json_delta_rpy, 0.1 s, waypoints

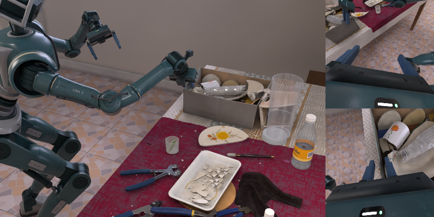R 674 -269 105, 45 41 -79, 74 -67 7, 29. L 391 26 186, 15 -83 -54, -95 3 -32, 110. Camera 46 -1662 912, 29 80 -52, 94 -35 0

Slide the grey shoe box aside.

{"right": {"position": {"x": 0.0, "y": 0.0, "z": 1.0}, "rotation": {"roll": 0.3, "pitch": -0.2, "yaw": -0.2}, "grip": 0.00}, "left": {"position": {"x": -0.4, "y": -0.2, "z": 0.0}}}
